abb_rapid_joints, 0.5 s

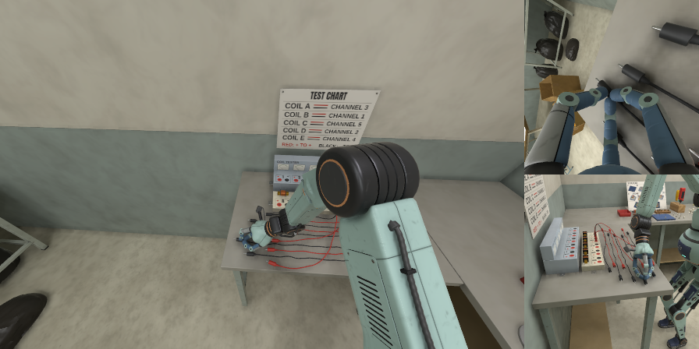R joints -18 38 116 92 36 29, 414 308 17, 8 67 -74, -9 -73 -68, 4, tips 0 -15 146, 8 2 143, -7 2 143. Torso joints 282. Base. Camera 56 215 691, 75 5 -66, 6 -100 0
MoveAbsJ [-18.1,37.8,116.0,92.1,35.8,28.9], vmax, fine, tool0;
g_MoveTo 4.3;
Set_thumb [0.0,-15.4,146.5];
Set_index [7.6,1.9,142.9];
Set_middle [-7.0,1.6,143.0];
Set_torso [282.2];
Set_base [0.0,0.0,0.0];

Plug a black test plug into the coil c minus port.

MoveAbsJ [-18.3,34.0,116.7,87.8,35.7,34.4], vmax, fine, tool0;
g_MoveTo 0.0;
Set_thumb [0.0,-15.2,146.4];
Set_index [-3.4,1.0,137.5];
Set_middle [2.9,0.8,137.9];
Set_base [-0.1,0.0,0.0];
